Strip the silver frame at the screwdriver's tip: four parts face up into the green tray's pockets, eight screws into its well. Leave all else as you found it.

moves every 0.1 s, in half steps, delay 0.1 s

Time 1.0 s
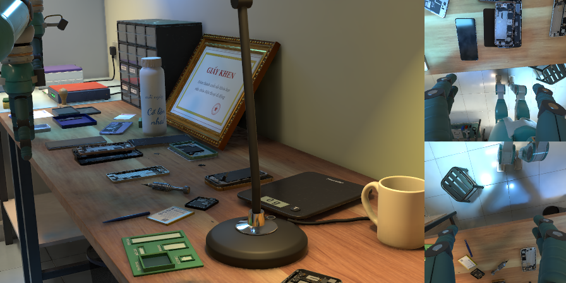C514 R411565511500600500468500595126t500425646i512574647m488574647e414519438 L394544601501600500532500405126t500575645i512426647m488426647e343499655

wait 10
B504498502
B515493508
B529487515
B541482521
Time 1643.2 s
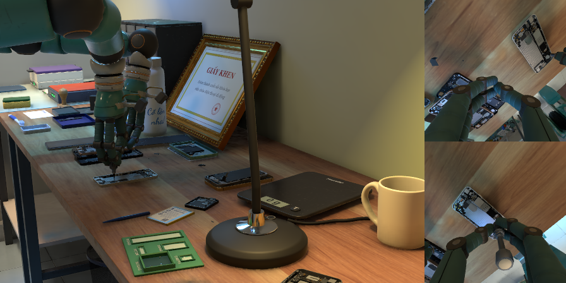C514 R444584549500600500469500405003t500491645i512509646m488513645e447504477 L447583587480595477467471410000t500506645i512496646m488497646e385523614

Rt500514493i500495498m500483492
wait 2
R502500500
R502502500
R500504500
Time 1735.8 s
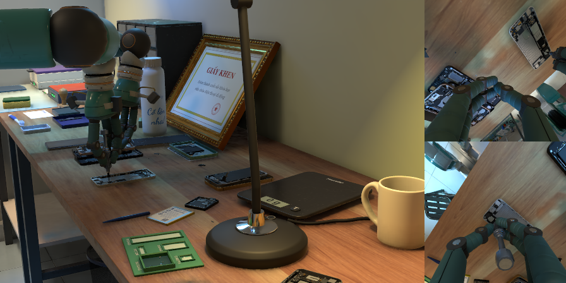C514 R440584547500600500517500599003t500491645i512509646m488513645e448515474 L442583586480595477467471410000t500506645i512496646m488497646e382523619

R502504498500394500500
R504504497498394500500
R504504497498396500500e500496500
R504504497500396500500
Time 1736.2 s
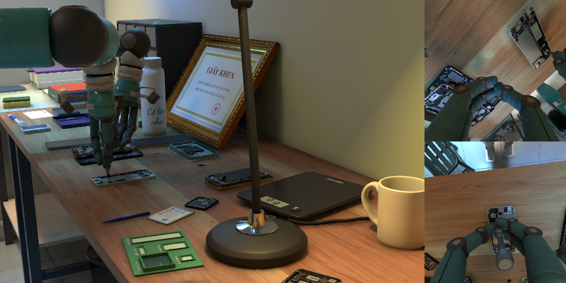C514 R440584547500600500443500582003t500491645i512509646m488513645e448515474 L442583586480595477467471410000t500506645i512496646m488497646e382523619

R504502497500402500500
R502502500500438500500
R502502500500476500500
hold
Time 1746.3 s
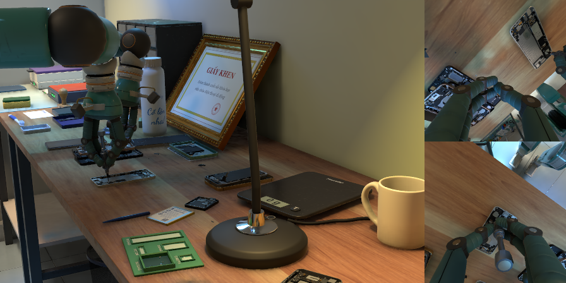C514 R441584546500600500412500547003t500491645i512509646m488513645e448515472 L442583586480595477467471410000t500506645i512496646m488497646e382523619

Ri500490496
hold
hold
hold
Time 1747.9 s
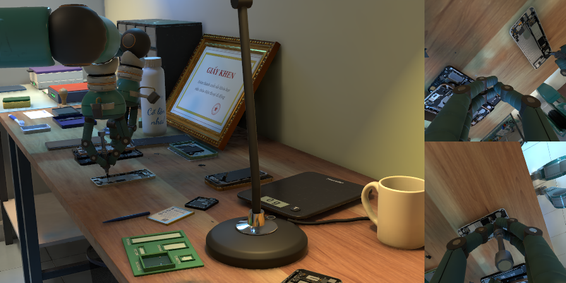C514 R441584547500600500403500474003t500491645i512509646m488513645e448514473 L442583586480595477467471410000t500506645i512496646m488497646e382523619

R503502504500396500500
R501504504500396500500
R501504504500396500500e499498506
R501504504500404500500
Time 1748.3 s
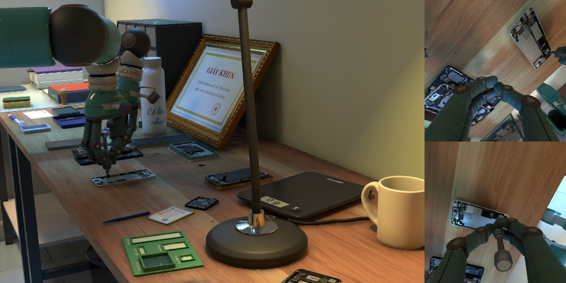C514 R442584547500600500448500414003t500491645i512509646m488513645e448514474 L442583586480595477467471410000t500506645i512496646m488497646e382523619

R498504502500438500500
hold
hold
hold
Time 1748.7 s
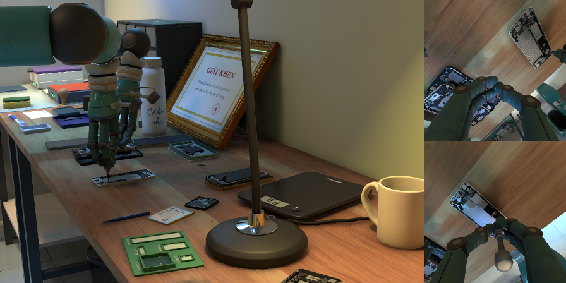C514 R442584548500600500474500404003t500491645i512509646m488513645e448514474 L442583586480595477467471410000t500506645i512496646m488497646e382523619

hold
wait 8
R500500500
R500494500
R500486500
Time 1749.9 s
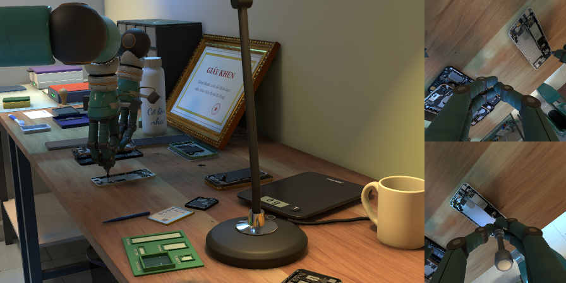C514 R442584548500600500474500404003t500491645i512509646m488513645e448514474 L442583586480595477467471410000t500506645i512496646m488497646e382523619

R500480500500506500500t500515492i500494498m500482492
R500486498500542500500t500514493i500495498m500483493
R502494498500580500500
R501500496500598500500e500494498
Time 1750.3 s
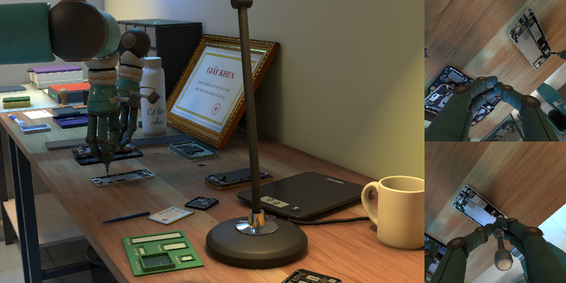C514 R442581547500600500454500411004t500490645i512509646m488513646e448513473 L442583586480595477467471410000t500506645i512496646m488497646e382523619

R499500496500600500500t500517491i500493497m500481491
R497500496500602500500t500519490i500491496m500479490
R499500496500602500500t500521488i500490495m500478489
R500500498500602500500t500521489e500496500
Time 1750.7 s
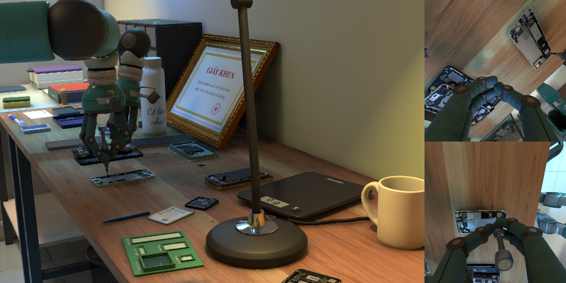C514 R441581547500600500406500466003t500491645i512509646m488513645e448513473 L442583586480595477467471410000t500506645i512496646m488497646e382523619

R498500498500594500500i500490496
R498500498500560500500
hold
Rt500518491i500492497m500480491
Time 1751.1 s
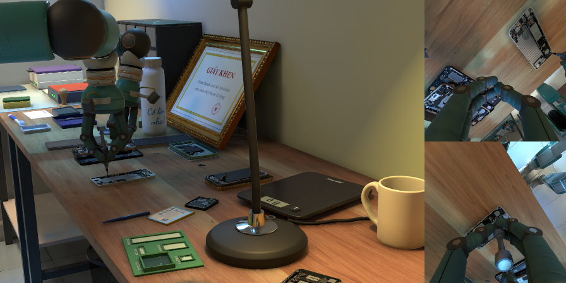C514 R441581546500600500402500519003t500491645i512509646m488513645e448512473 L442583586480595477467471410000t500506645i512496646m488497646e382523619

R500500500500500500500t500514493i500495498m500483492
hold
hold
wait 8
R498500500500544500500
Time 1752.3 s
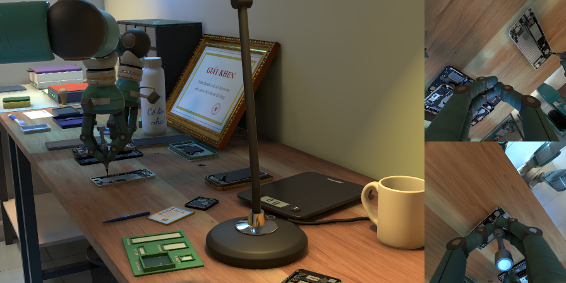C514 R441581546500600500402500519004t500490645i512509646m488513645e448512472 L442583586480595477467471410000t500506645i512496646m488497646e382523619

R496500501500586500500
R496500499500604500500t500516492i500494497m500482492e500494502
R496500501500606500500t500518491i500492497m500480491
R496498501500606500500t500520490i500490496m500479490
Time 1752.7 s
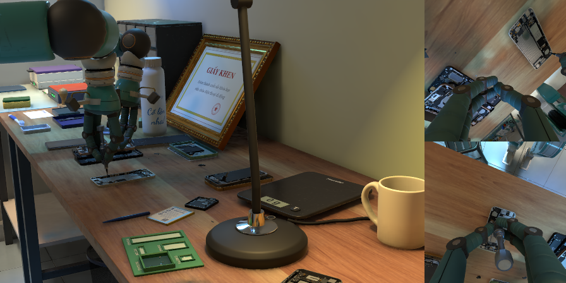C514 R440581546500600500430500571004t500490645i512509646m488513645e448512473 L442583586480595477467471410000t500506645i512496646m488497646e382523619

R496498503500606500500t500521489m500478490
R498500502500606500500e500498500
R498500502500606500500
R498500502500606500500
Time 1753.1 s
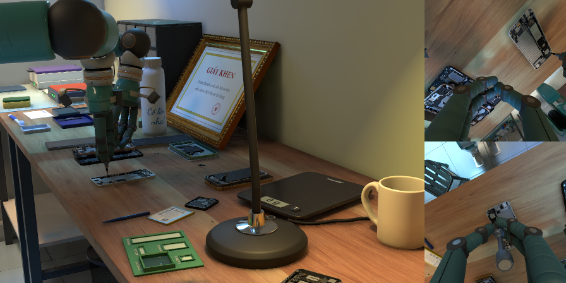C514 R440581547500600500500500600003t500491645i512509646m488513646e448512473 L442583586480595477467471410000t500506645i512496646m488497646e382523619

R499500504500604500500e499498506
R501500504500604500500
R501500504500606500500
R500502502500606500500e500498502
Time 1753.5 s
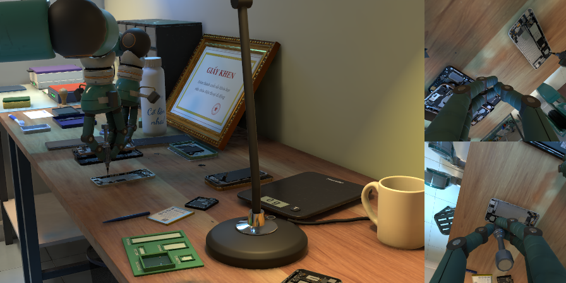C514 R440581547500600500570501571003t500491645i512509646m488513646e447512474 L442583586480595477467471410000t500506645i512496646m488497646e382523619

R501500504502606498500
R501498504500606498500
R503498504500606500500
R504500501500606500500e500496498
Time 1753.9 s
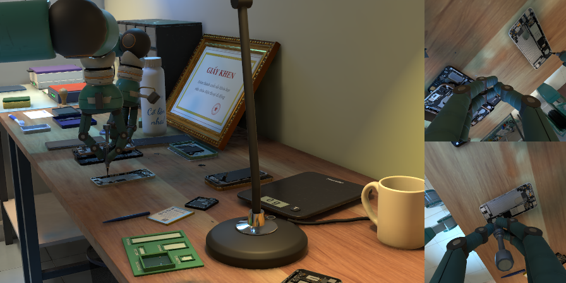C514 R440581548500600499600500491003t500491645i512509646m488513646e447512475 L442583586480595477467471410000t500506645i512496646m488497646e382523619

R504500501502604500500
R504500501500606500500
R504502499500598500500
R502506500500562500500
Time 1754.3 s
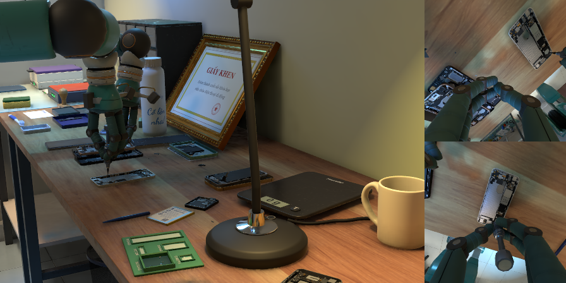C514 R441581548500600500567500425003t500491645i512509646m488513646e447512475 L442583586480595477467471410000t500506645i512496646m488497646e382523619

R500512498500524500500e500500500
R500514500t500518491i500492497m500479491
R500510500t500514493i500495498m500482492
R500506500
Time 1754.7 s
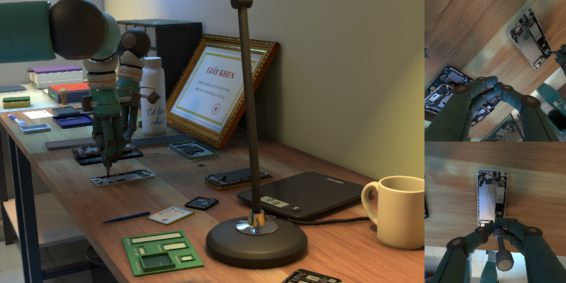C514 R441584548500600500558500419003t500491645i512509646m488513646e447513475 L442583586480595477467471410000t500506645i512496646m488497646e382523619

R500504500
R500504500
R500504500
Rt500515493i500494498
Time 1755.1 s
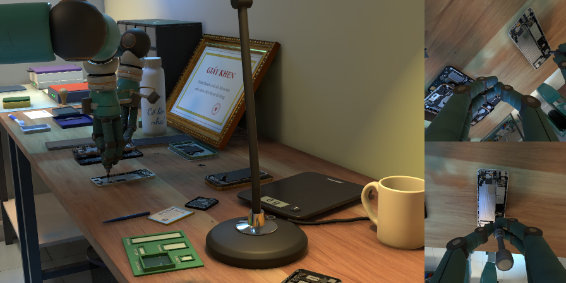C514 R441584548500600500558500419004t500490645i512509646m488513646e447513475 L442583586480595477467471410000t500506645i512496646m488497646e382523619

Rt500517491i500492497m500480491
Rt500520490i500490496m500478490
Rt500521489i500489495m500478489
hold
hold
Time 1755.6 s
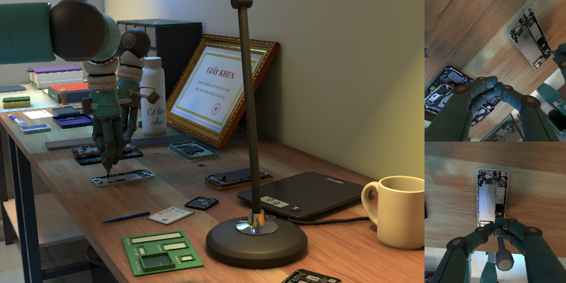C514 R441584548500600500558500419003t500491645i512509646m488513645e447513475 L442583586480595477467471410000t500506645i512496646m488497646e382523619

hold
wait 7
R500498498
R500494498
R500494500t500518491i500492497m500479491
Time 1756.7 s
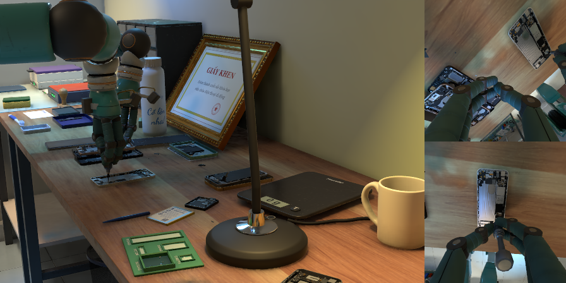C514 R441584548500600500558500419003t500491645i512509646m488513645e447513475 L442583586480595477467471410000t500506645i512496646m488497646e382523619

Rt500514493i500495498m500483492
hold
R502500502
R502502502
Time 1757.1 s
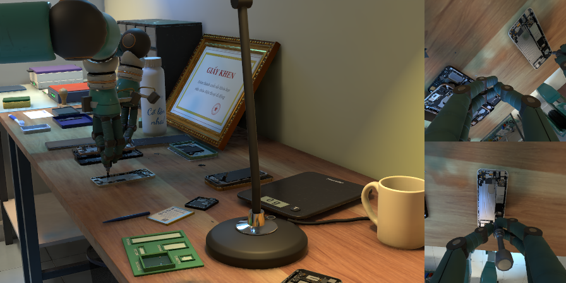C514 R441583548500600500558500419004t500490645i512509646m488513646e447513475 L442583586480595477467471410000t500506645i512496646m488497646e382523619

R500504500
R500504500
R500504500
R500504500
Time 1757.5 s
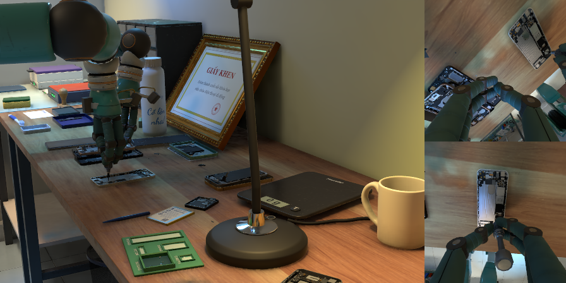C514 R441584548500600500558500419004t500490645i512509646m488513645e447513475 L442583586480595477467471410000t500506645i512496646m488497646e382523619

hold
Rt500517492i500493497m500481492
R500504498t500519490i500491496m500479490
Rt500521489i500490496m500478490
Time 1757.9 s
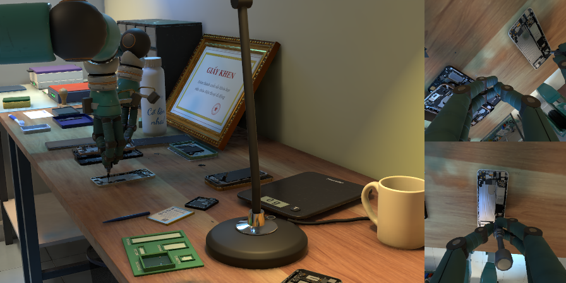C514 R441584548500600500558500419004t500490645i512509646m488513645e447513475 L442583586480595477467471410000t500506645i512496646m488497646e382523619

hold
R500504500
hold
hold
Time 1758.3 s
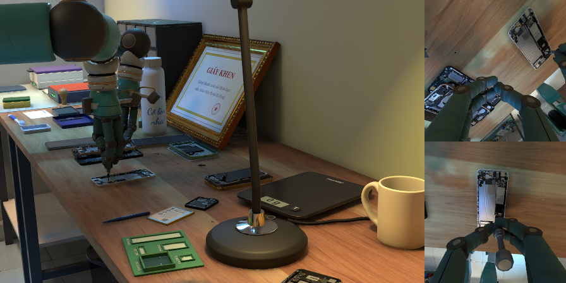C514 R441584548500600500558500419003t500491645i512509646m488513645e447513475 L442583586480595477467471410000t500506645i512496646m488497646e382523619

hold
hold
hold
hold
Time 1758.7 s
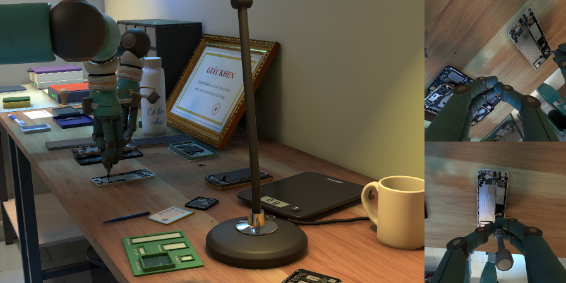C514 R441584548500600500558500419003t500491645i512509646m488513645e447513475 L442583586480595477467471410000t500506645i512496646m488497646e382523619

hold
hold
hold
R500500500
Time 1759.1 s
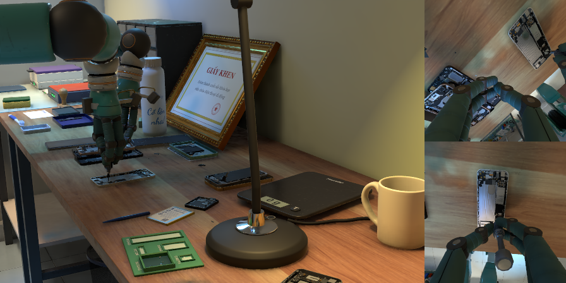C514 R441584548500600500558500419003t500491645i512509646m488513645e447513475 L442583586480595477467471410000t500506645i512496646m488497646e382523619

R500498500
hold
Rt500515493i500494498m500482492
R502500500t500514493i500495498
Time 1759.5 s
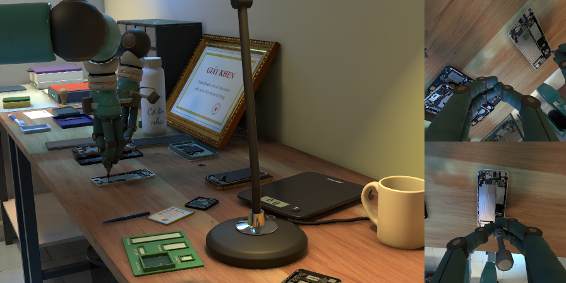C514 R441584548500600500558500419003t500491645i512509646m488513645e447513475 L442583586480595477467471410000t500506645i512496646m488497646e382523619

R502502500
R500504500
R500504500
Rt500515492i500494497
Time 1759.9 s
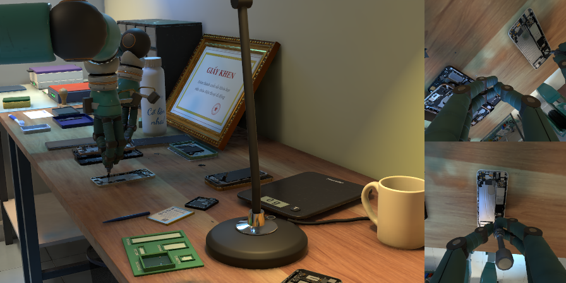C514 R441584548500600500558500419004t500490645i512509646m488513645e447513475 L442583586480595477467471410000t500506645i512496646m488497646e382523619

Rt500517491i500492496m500480491
Rt500520490i500490496m500478490
Rt500520489m500478489
R500504500
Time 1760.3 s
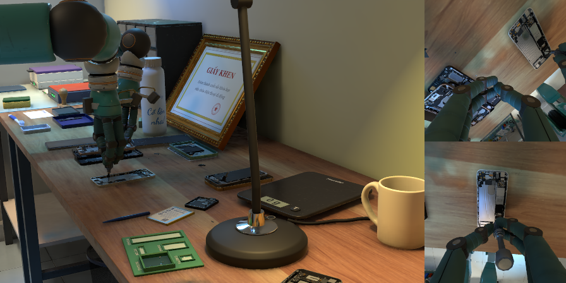C514 R441584548500600500558500419003t500491645i512509646m488513645e447513475 L442583586480595477467471410000t500506645i512496646m488497646e382523619

hold
hold
hold
hold
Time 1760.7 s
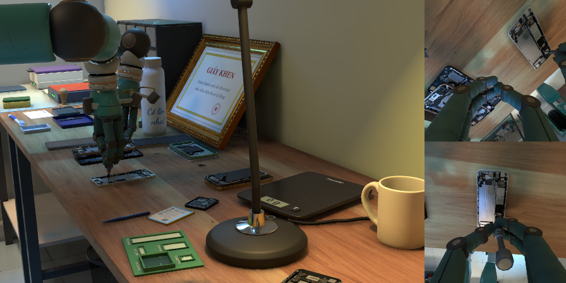C514 R441584548500600500558500419003t500491645i512509646m488513645e447513475 L442583586480595477467471410000t500506645i512496646m488497646e382523619

hold
hold
hold
hold
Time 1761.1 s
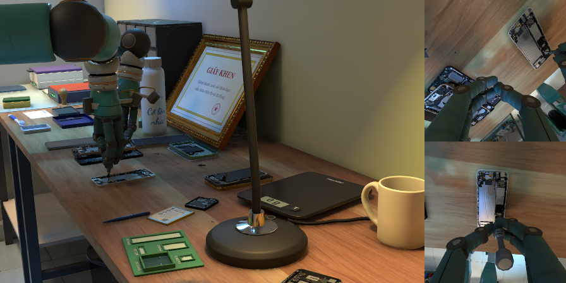C514 R441584548500600500558500419003t500491645i512509646m488513645e447513475 L442583586480595477467471410000t500506645i512496646m488497646e382523619

R500504500500496500500
R498504500500476500500
R498504500500452500500
R496504501500432500500
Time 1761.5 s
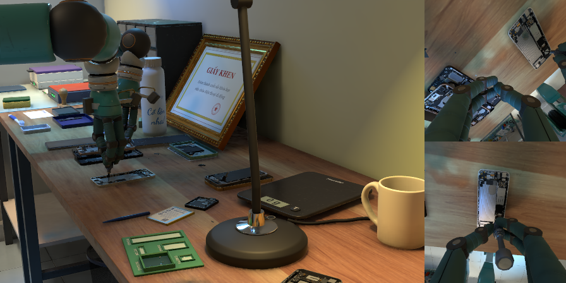C514 R441584548500600500564500423003t500491645i512509646m488513645e447513475 L442583586480595477467471410000t500506645i512496646m488497646e382523619

R496504501500420500500e500498502
R496504501500414500500
R496504499500412500500
R496504499500414500500
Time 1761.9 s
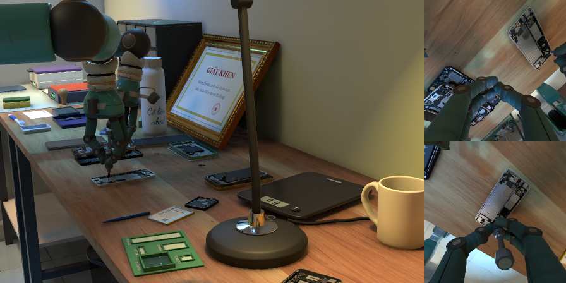C514 R441584549500600500597500475003t500491645i512509646m488513645e447513475 L442583586480595477467471410000t500506645i512496646m488497646e382523619

R497504496500414500500e500498498
R497504496498414500500
R497504496498414502500
R497504496500414502500
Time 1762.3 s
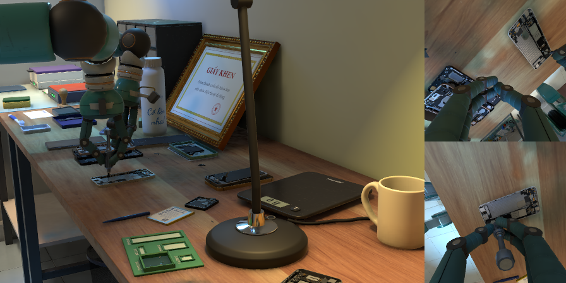C514 R440584548500600500593500537003t500491645i512509646m488513645e447513475 L442583586480595477467471410000t500506645i512496646m488497646e382523619

R499504496500420500500e500498498
R500504498500448500500
hold
Ri500489495
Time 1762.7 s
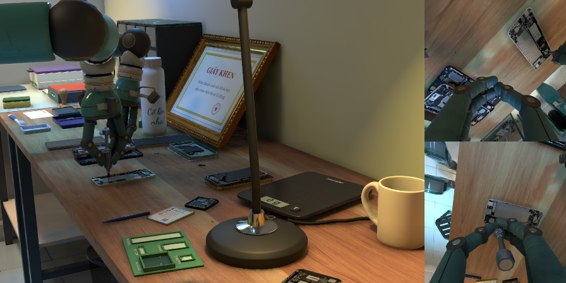C514 R440584548500600500567500574003t500491645i512509646m488513645e447513474 L442583586480595477467471410000t500506645i512496646m488497646e382523619

hold
hold
hold
hold
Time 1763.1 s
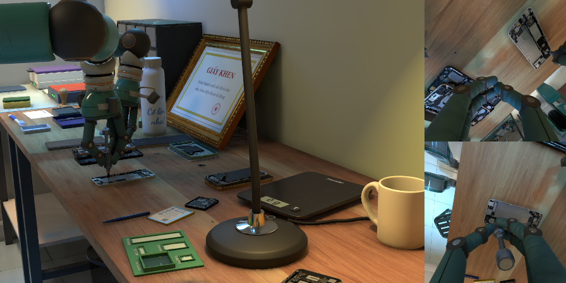C514 R440584548500600500567500575003t500491645i512509646m488513645e447513474 L442583586480595477467471410000t500506645i512496646m488497646e382523619

hold
hold
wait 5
R500504498498474500500
R499504496498448500500
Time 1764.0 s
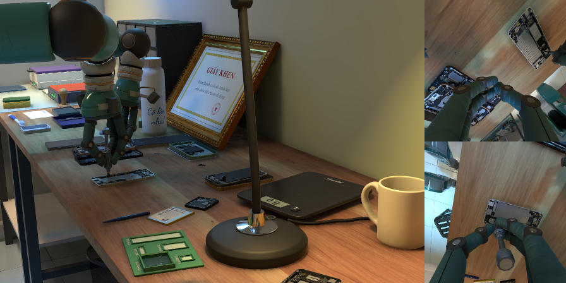C514 R440584548500600500561500579003t500491645i512509646m488513645e447513475 L442583586480595477467471410000t500506645i512496646m488497646e382523619

R499504496500430500500
R499504496500420500500t500518491i500492496m500480491
R500504498500414500500t500519490i500490496m500479490e500496500
R502504498500412500500t500520490m500478490
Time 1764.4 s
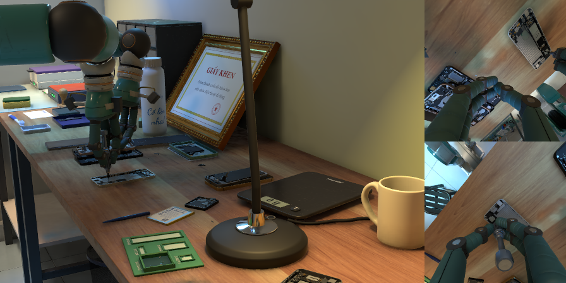C514 R440584547500600500510500599003t500491645i512509646m488513645e447513474 L442583586480595477467471410000t500506645i512496646m488497646e382523619

R501502496498412500500
R503504495498414500500t500520489i500489495
R504504497498414502500
R504502497500414502500e500498500
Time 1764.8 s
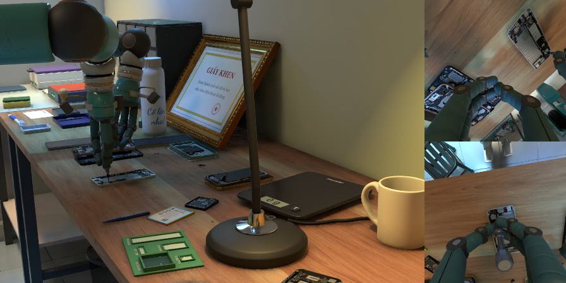C514 R440584546500600500449500586003t500491645i512509646m488513645e448513473 L442583586480595477467471410000t500506645i512496646m488497646e382523619

R502504498500412500500
R504504497500418500500
R502502500498448500500
hold
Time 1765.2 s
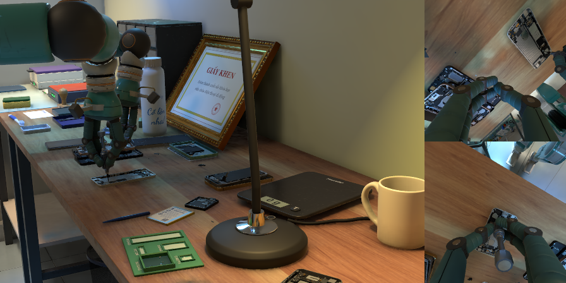C514 R441584546500600500414500550003t500491645i512509646m488513645e448513473 L442583586480595477467471410000t500506645i512496646m488497646e382523619

R500504500500496500500
hold
hold
hold
hold
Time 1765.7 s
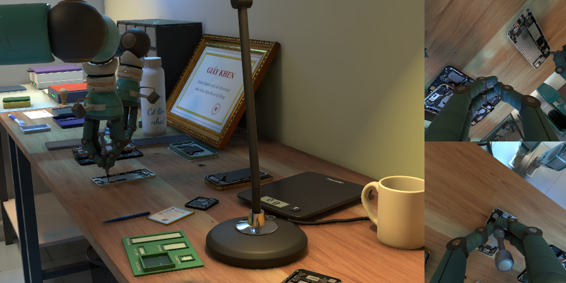C514 R441584546500600500412500547003t500491645i512509646m488513645e448513473 L442583586480595477467471410000t500506645i512496646m488497646e382523619

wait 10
R500502498
R500498498
R500494500
Rt500518491i500492497m500479491
